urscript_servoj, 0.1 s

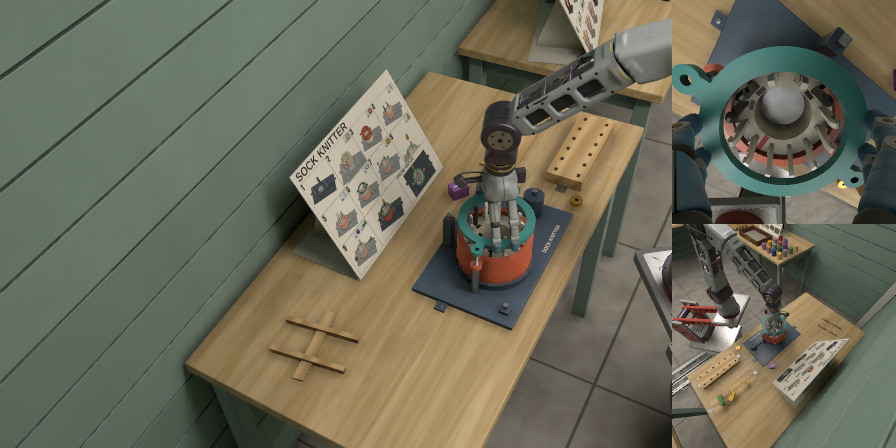R joints 20 12 119 -1 49 71, 722 -149 151, -1 -1 -100, 0 -100 1, 126, tips 19 -83 141, 18 83 141, -18 83 141, -18 -84 141. Torso joints 312. Camera 1029 940 1335, 2 -69 -72, -99 8 -10
servoj([0.3426, 0.2110, 2.0766, -0.0132, 0.8574, 1.2407])
rq_move(0)
set_thumb([0.019, -0.083, 0.141])
set_index([0.018, 0.083, 0.141])
set_middle([-0.018, 0.083, 0.141])
set_ring([-0.018, -0.084, 0.141])
set_torso([0.312])

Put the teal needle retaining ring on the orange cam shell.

servoj([0.3406, 0.2152, 2.0889, -0.0179, 0.8330, 1.2462])
set_thumb([0.018, -0.064, 0.148])
set_index([0.018, 0.057, 0.150])
set_middle([-0.018, 0.055, 0.150])
set_ring([-0.018, -0.057, 0.149])
